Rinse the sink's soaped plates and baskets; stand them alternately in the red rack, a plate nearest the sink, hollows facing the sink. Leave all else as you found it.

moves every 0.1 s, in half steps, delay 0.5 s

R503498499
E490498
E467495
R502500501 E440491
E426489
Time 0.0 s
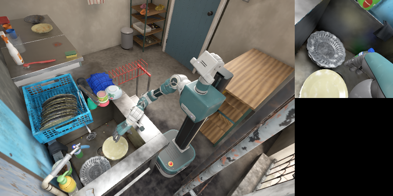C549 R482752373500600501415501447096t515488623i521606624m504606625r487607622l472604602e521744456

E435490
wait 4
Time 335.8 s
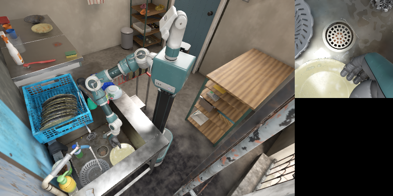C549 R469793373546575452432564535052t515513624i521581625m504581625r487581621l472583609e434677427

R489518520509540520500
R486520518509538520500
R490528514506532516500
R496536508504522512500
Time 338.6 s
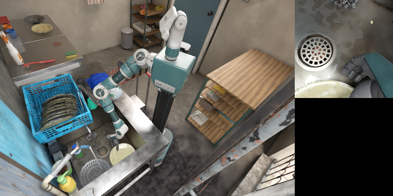C549 R464807378510585448441547565058t515513624i521585625m504587625r487587621l471573610e444691424

Rl502494499
Rl502494498
Rl502494498
R502498500l502494498
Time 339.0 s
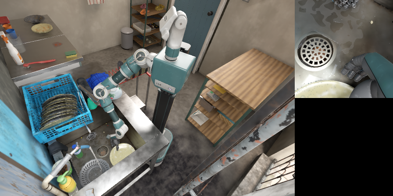C549 R464807378510585448441547565058t515513624i521585625m504587625r487587621l471564610e444691424

R502496500r500501501l502494498
R504490500498500500500l503495498
R504484498494498500500
R504480496492496498500r500499500
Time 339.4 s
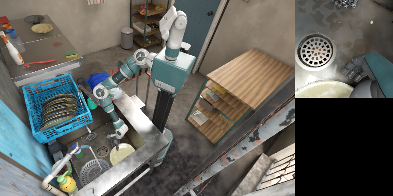C549 R464807378510585448441547565058t515513624i521585625m504587625r487587621l473556608e444691424

R504478496492494496500
R506478496490490492500
R506480496488486488500
R506480494486480484500
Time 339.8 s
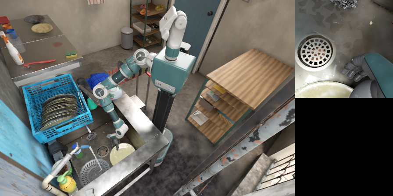C549 R464806378510584447441548565058t515513624i521585625m504587625r487588622l475552607e443691424

R508482492485474480500
R508482490485466476500
R510484490487462472500e481474521
R508488492489468476500e486482516
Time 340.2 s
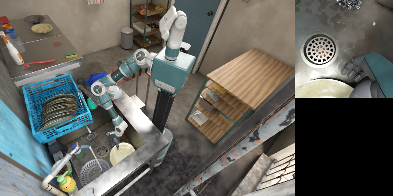C549 R465802377517580443439554558058t515513624i521585625m504587625r487587622l476551606e440688427

R508492494492478482500e492490508
R506496496496488490500e496494502
hold
hold
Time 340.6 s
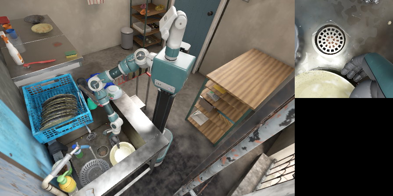C549 R467798376540570441438568539058t515513624i521585625m504587625r487587622l476551606e435683432

hold
Rt500505500i500495500m500496500r500496500l497508503
Rm500495500
R504502500t500505500i500495500r500496500
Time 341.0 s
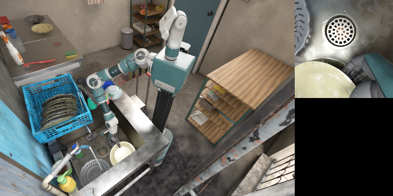C549 R468796375556562445442577527058t515513624i521585625m504587625r487587622l475550606e433680435

R504504502500502502500t500505500i500495500m500495500r500495500
Rt500505500i500495500m500495500r500495500
R504502502500504500500i500495500r500495500l501500500
R504502500t500504500i500499500m500496500r500495500
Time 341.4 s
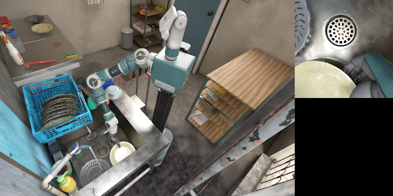C549 R468796374556562445442577526054t515515624i521583625m504585625r487585622l473555608e433680435

R504504500t500504500i500501500m500496500r500494500
R504504500500502500500t500504500m500496500r500494500
Rt499504500m500496500r500494500
R504502500500504500500t499504500m500496500r500494500
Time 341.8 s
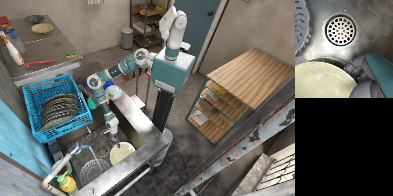C549 R468797374555562444441576527042t515521624i521578625m504579625r488580622l472559609e434681435

R504502498t500504500m500501500r500494500
R506504498t500504500r500499499
R506502498498502500500t500504500r500500499
R506502498498504500500t500504500
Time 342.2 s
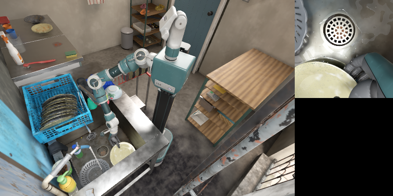C549 R469798375554562443442577528036t516526624i521579625m504575625r488573622l471559609e434682435

R506502498t500504500
Rt500504500r500499500
R506502496500504500500t500504500
R506502496t500504500
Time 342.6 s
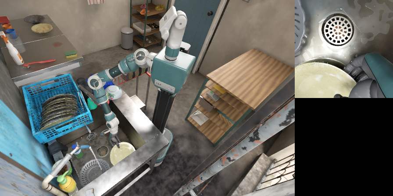C549 R469798375554562443443577529031t515530624i521579625m504575625r487570622l471559609e435682435

R506502496t500504500r500499500
Rt500504500
Rt500504500
Rr500501500l502502500
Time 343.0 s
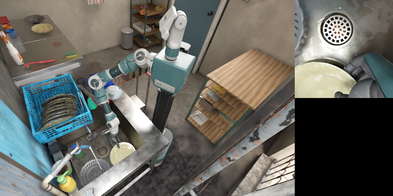C549 R469799375553562442443577530027t515535625i521579625m504575625r487571622l471559609e435683436

Rt500506497i500496499m500498499l502514500
Rt502515493i500490499m500495499r500500499
Rt503524487i499484497m500492498r501497499
Rt503521488i499485497m500493498r501496499
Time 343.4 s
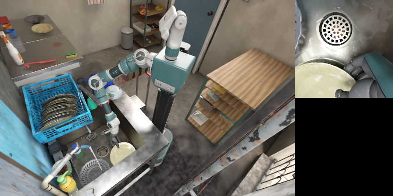C549 R469799375552562442443576531022t515540625i521579625m504575625r487571622l471560609e435684436

Rt501513493i500488498m500495499l500499500
Rt500506497i500490498m500497500r500497500l500499500
Rt500507497
Rt501509496i500489498l500499500
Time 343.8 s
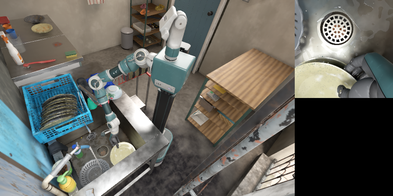C549 R469799375552562441444577531008t516551620i521574625m504572624r487571622l472572609e435684436

Rt501511494i500488497m500496499r500501500
Rt501512493i500487497l500498500
Rt501513493i500486497m500494499r500497499
Rr500497499l500498500
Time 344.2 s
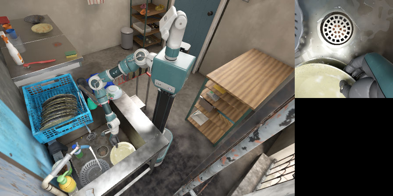C549 R469799375552562441444577531000t517556618i521572625m504569624r488568621l472572609e436684436

R502492502500502502500
R502482504502506504500t501514493i499485497m500494498r500499500l500498500
R500466510504510506500t501514492i499485496
R500452514506516508500t501515491l500498500
